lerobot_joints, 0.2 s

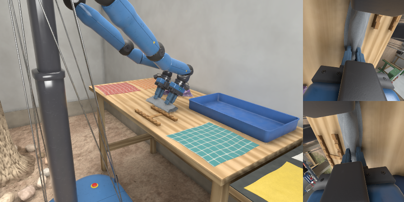R joints -14 43 29 12 -101 -77, 513 -58 33, -51 8 -86, 86 3 -51, 19. L joints -14 41 32 12 -102 -77, 513 64 32, -50 -8 -86, -86 2 50, 16. Torso joints 735. Base. Camera -263 -1061 478, 52 79 -32, 84 -54 1
{"right_j1.pos": -14.4, "right_j2.pos": 42.7, "right_j3.pos": 29.2, "right_j4.pos": 12.1, "right_j5.pos": -100.6, "right_j6.pos": -76.7, "right_grip.pos": 20, "left_j1.pos": -13.8, "left_j2.pos": 41.2, "left_j3.pos": 32.3, "left_j4.pos": 11.6, "left_j5.pos": -101.7, "left_j6.pos": -76.7, "left_grip.pos": 17, "t1.pos": 735.5, "forward.pos": 0.0, "left.pos": 0.0, "turn_left.pos": 0.0}

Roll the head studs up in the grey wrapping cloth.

{"right_j1.pos": -14.3, "right_j2.pos": 42.8, "right_j3.pos": 29.0, "right_j4.pos": 12.1, "right_j5.pos": -100.5, "right_j6.pos": -76.7, "right_grip.pos": 20, "left_j1.pos": -13.8, "left_j2.pos": 41.3, "left_j3.pos": 31.9, "left_j4.pos": 11.7, "left_j5.pos": -101.5, "left_j6.pos": -76.7, "left_grip.pos": 20, "t1.pos": 735.4, "forward.pos": 0.0, "left.pos": 0.1, "turn_left.pos": 0.0}
